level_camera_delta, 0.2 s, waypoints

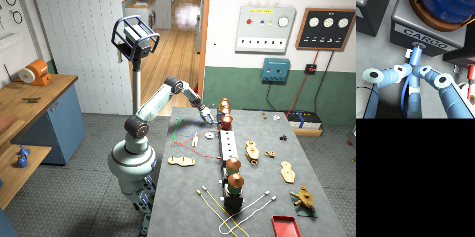R 295 1151 1622, 59 79 -16, -25 -1 -97, 2, tips 0 -15 146, 4 1 148, -7 2 149. Base. Camera 1196, 1 57 82, 100 -1 0

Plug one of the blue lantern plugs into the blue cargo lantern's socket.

R508500498500500500500t500506497i489494493m515494492 B500500500
